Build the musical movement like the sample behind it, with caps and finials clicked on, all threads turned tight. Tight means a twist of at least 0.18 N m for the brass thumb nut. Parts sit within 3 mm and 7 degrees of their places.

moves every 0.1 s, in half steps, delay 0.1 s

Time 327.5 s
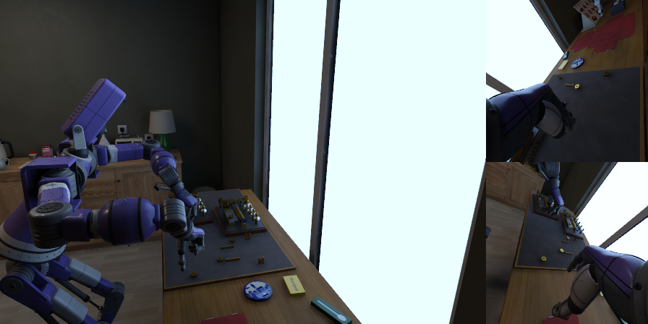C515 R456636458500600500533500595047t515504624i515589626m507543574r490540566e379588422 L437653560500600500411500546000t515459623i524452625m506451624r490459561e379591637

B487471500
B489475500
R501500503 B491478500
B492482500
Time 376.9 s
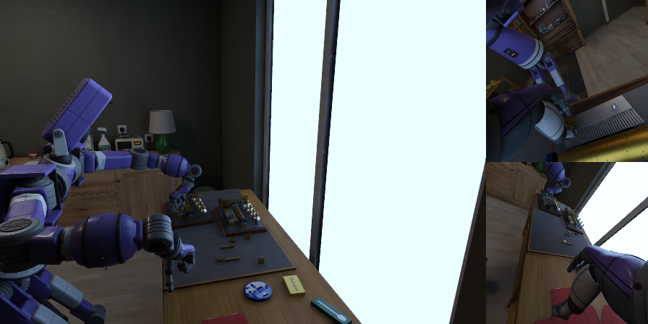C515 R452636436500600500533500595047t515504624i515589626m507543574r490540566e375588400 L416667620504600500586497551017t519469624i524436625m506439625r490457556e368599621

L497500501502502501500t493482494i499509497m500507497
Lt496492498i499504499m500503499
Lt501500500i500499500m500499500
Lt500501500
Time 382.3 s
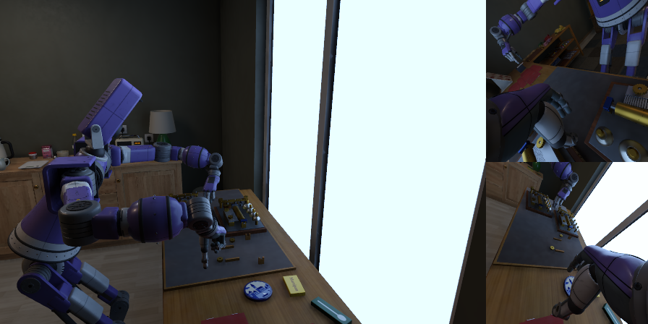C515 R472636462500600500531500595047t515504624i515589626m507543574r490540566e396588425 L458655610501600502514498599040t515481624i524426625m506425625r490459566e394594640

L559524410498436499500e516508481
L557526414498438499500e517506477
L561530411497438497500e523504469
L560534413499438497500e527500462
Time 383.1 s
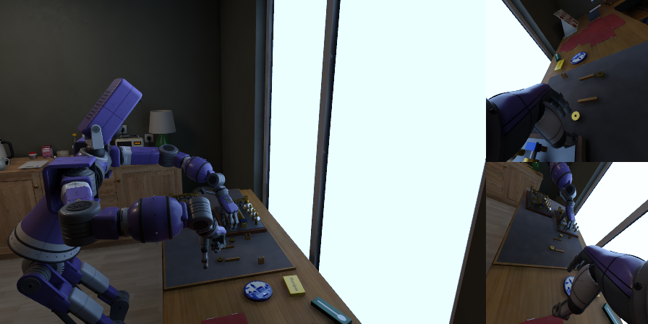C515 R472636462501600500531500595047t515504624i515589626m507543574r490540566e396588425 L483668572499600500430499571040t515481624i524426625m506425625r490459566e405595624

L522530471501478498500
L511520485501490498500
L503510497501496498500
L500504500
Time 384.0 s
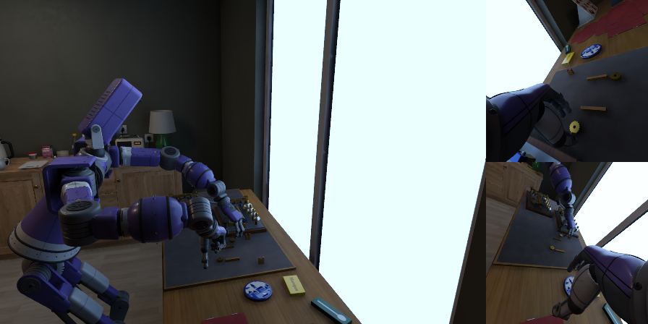C515 R472636462500600500531500595047t515504624i515589626m507543574r490540566e396588425 L487674567500600500420500560040t515481624i524426625m506425625r490459566e409596615

L501526498
L501530498
L500524500
L499516502
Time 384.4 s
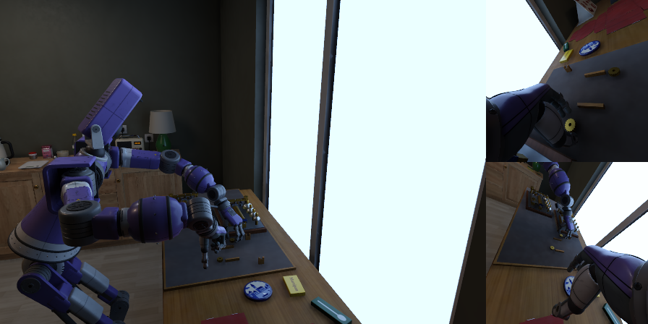C515 R472636462500600500531500595047t515504624i515589626m507543574r490540566e396588425 L487679566500600500420500560040t515481624i524426625m506425625r490459566e409600613

hold
hold
Lt500497500i500502500m500503500
Lt500494500i500504500m500505500
Li500504500
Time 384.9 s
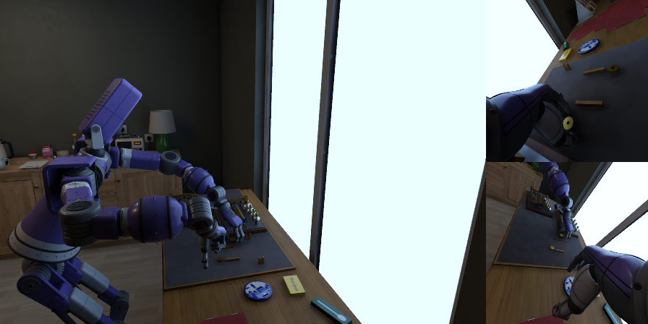C515 R472636462500600500531500595047t515504624i515589626m507543574r490540566e396588425 L487681566500600500420500560038t515479625i524427625m506427625r490459566e409602613

Lt500495500i500504500m500505500
Lt500496500i500504500m500505500
Lt500496500i500504500m500505500
Lt500496500i500504500m500505500
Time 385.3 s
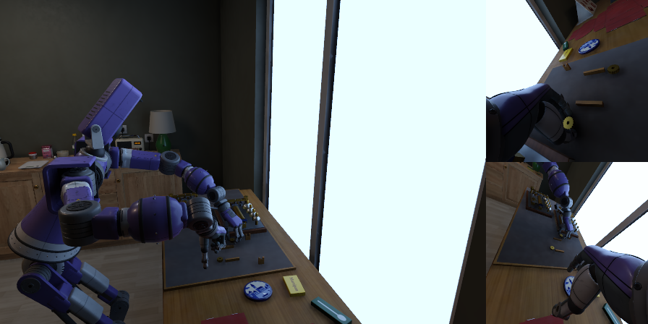C515 R472636462500600500531500595047t515504624i515589626m507543574r490540566e396588425 L487681566500600500420500560026t515473625i524432625m506433625r490459566e409602613

Lt500495500i500504500m500505500
Lt500498500i500504500m500505500
Lt500501499i500504500m500500499
Lt500496499i500501500m500502499
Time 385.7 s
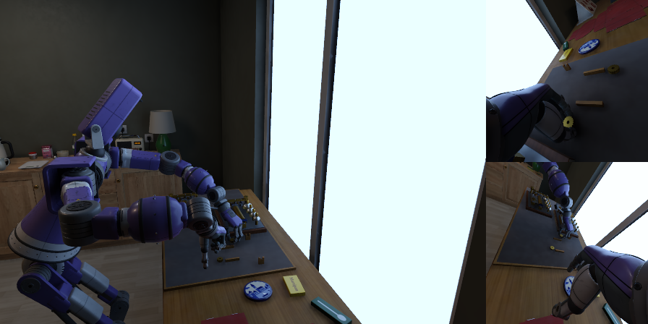C515 R472636462500600500531500595047t515504624i515589626m507543574r490540566e396588425 L487681566500600500420500560020t515472625i524436625m506437626r490459566e409602613

Lt500489497i499501499m500504498r500500499
Lt501484496i499503499m500506498r500500497
Lt501488497
Lt500490498r500500497
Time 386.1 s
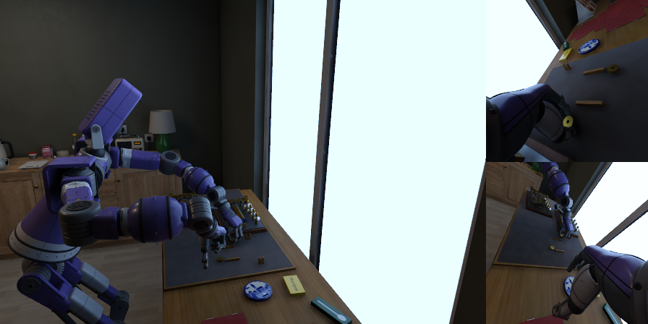C515 R472636462500600500531500595047t515504624i515589626m507543574r490540566e396588425 L487681567500600500420500560018t516469624i523435625m506437625r490459564e409602613

Li499505499r500500497
hold
Lt500490497r500500497
hold
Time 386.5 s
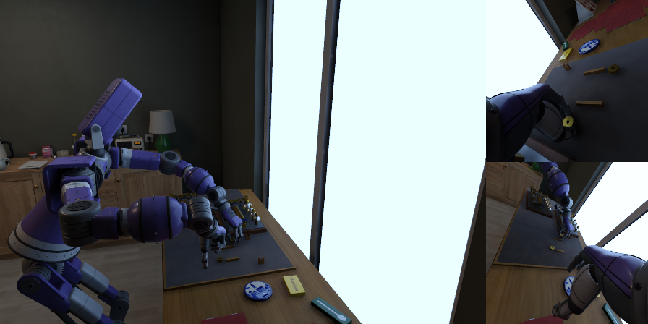C515 R472636462500600500531500595047t515504624i515589626m507543574r490540566e396588425 L487681567500600500420500560018t516470625i523436625m506437625r490459561e409602613

Lr500499497
L500492500
L500480500
L497464507500498500500r500499498e500460515
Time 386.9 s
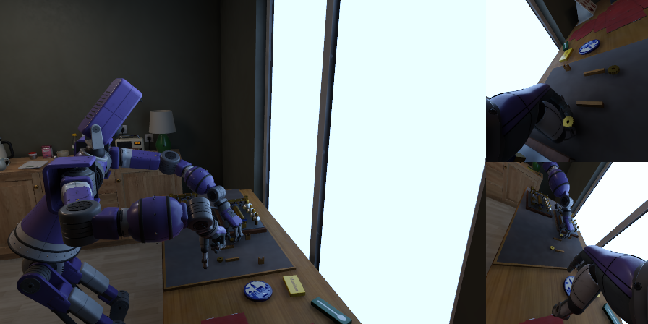C515 R472636462500600500531500595047t515504624i515589626m507543574r490540566e396588425 L487680566500600500420500560018t516470624i523436626m506437625r490458557e409601613

L491454516500492500500
L485446533500486500500
L475448550499478502500e479434550
L465452567499470502500t500489497i500506498r499499500e468444565
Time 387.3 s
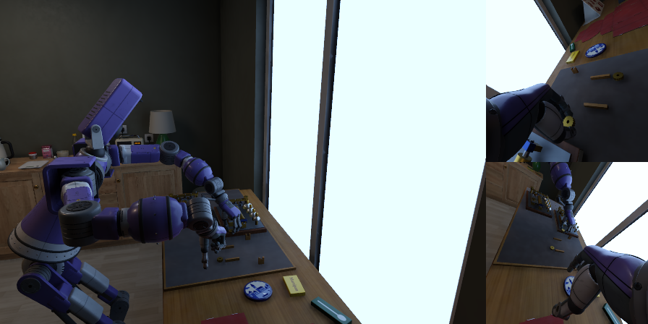C515 R472636462500600500531500595047t515504624i515589626m507543574r490540566e396588425 L485669572501600500415500553018t516470624i523436626m506437625r490458556e408590619

L460460576500466500500t500487497m500507498e458460571
L460462583500464500500t500486496i499507498m500508497e450478576
L460466583500464500500i499506498e445484572
L460472581500464500500e446482561
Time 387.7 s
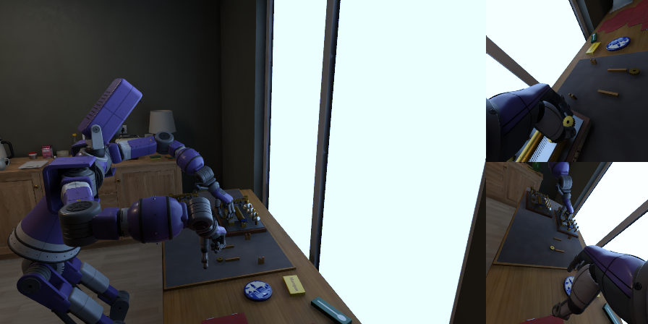C515 R472636462500600500531500595047t515504624i515589626m507543574r490540566e396588425 L476660589501600500405501530018t515469624i524437625m506437626r489457556e399581634

L459478580500462500500e447484553
L459482585500462500500t500488497i499505499m500506498
L457488584499464502500t501486496i499506498m500507497
L460488583500464500500t500490497i499504499m500505498
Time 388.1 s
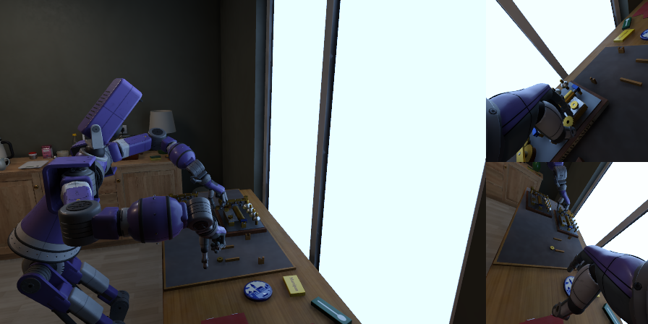C515 R472636462500600500531500595047t515504624i515589626m507543574r490540566e396588425 L467656607501600500400501502018t515469625i524436625m506437626r489457556e387578647

L460488583500464500500e446494537
L460490583500462500500t500489497m500506498e451494530
L460494581500464500500t500490497e453500527
L458498582500464500500t501488497i499505499
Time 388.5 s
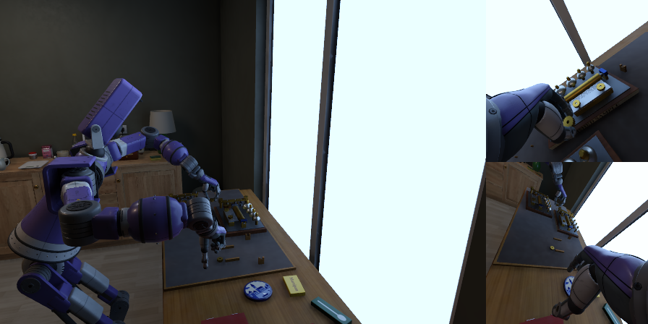C515 R472637462500600500531500595047t515504624i515589626m507543574r490540566e396588425 L458653625502600500403502474018t515470624i524436625m506437626r489457556e374577655

L460496583502464501500
L459500580502464501500
L460500581500464500500i499506498m499507497
L459500585500464500500
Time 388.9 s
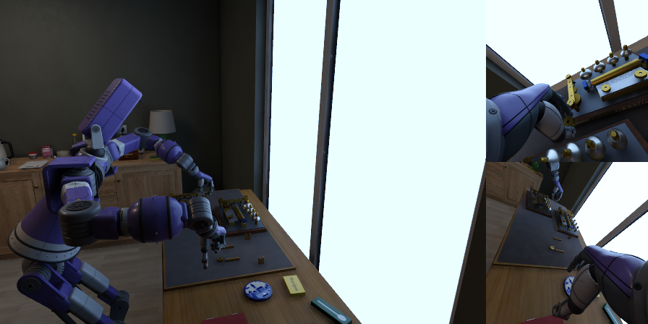C515 R472636462500600500531500595047t515504624i515589626m507543574r490540566e396588425 L449653643502600501414502449018t516469624i524436626m506437626r489457556e363579661

L459500585502464501500
L460502583502462501500t500490497i499504498m500505498
L460502583500462500500
L459506580500464500500
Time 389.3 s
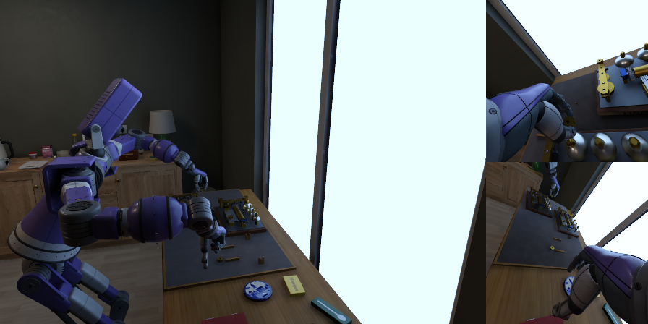C515 R472636462500600500531500595047t515504624i515589626m507543574r490540566e396588425 L440653662502600502432502427018t516470624i523436625m506437625r489457556e353582664

L461512575502468501500i500504499
L469518563502474501500
L477522549500478500500
L486520531500486500500
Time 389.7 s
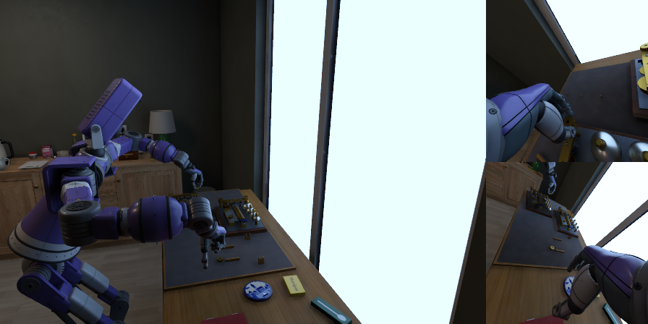C515 R472636462500600500531500595047t515504624i515589626m507543574r490540566e396588425 L432656677501600502450502413018t516469624i524436625m506437625r489457556e347585665

L493514515502494501500
L497508505
hold
hold
